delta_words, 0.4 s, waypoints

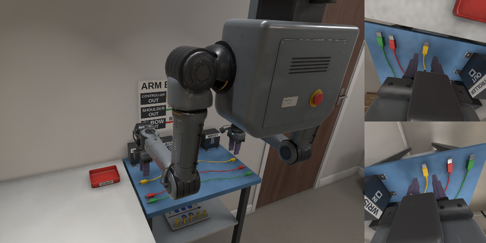R 320 653 1115, 0 100 0, 43 0 -90, 36. L -144 653 894, 0 100 -1, -43 0 90, 36. Base. Camera 723, 2 40 91, 100 -5 0

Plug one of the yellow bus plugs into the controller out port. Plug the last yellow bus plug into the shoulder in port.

R right 2 down 56 L right 1 down 55 near 1 B500500500
